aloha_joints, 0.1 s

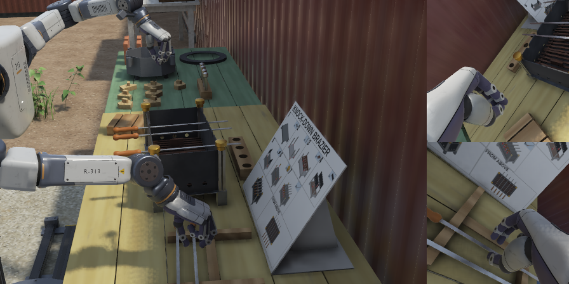R joints 60 75 -75 94 63 -44 31, 569 -457 56, 0 0 -100, 100 -4 0, 22, tips 15 28 125, 24 65 125, 7 65 126, -10 40 66, -22 39 60. L joints 119 73 -103 112 94 -64 16, 520 301 293, 0 0 -100, -91 42 0, 0, tips 14 -43 122, 23 -49 125, 5 -51 125, -10 -42 60, -21 -40 55. Torso joints 654. Base. Camera 501 -1454 732, 11 91 -39, 99 -12 -2
[2.070, 1.272, -1.799, 1.956, 1.633, -1.119, 0.277, 0.00, 0.014, -0.043, 0.122, 0.023, -0.049, 0.125, 0.005, -0.051, 0.125, -0.010, -0.042, 0.060, -0.021, -0.040, 0.055, 1.053, 1.315, -1.306, 1.644, 1.103, -0.760, 0.541, 0.22, 0.015, 0.028, 0.125, 0.024, 0.065, 0.125, 0.007, 0.065, 0.126, -0.010, 0.040, 0.066, -0.022, 0.039, 0.060, 0.654, 0.000, 0.000, 0.000]

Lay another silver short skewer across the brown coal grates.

[2.070, 1.272, -1.799, 1.956, 1.633, -1.119, 0.277, 0.00, 0.014, -0.043, 0.122, 0.023, -0.049, 0.125, 0.005, -0.049, 0.125, -0.010, -0.042, 0.060, -0.021, -0.040, 0.054, 1.044, 1.311, -1.309, 1.639, 1.094, -0.749, 0.544, 0.22, 0.015, 0.028, 0.125, 0.024, 0.065, 0.125, 0.007, 0.065, 0.126, -0.010, 0.040, 0.066, -0.021, 0.039, 0.059, 0.654, 0.000, 0.000, 0.000]
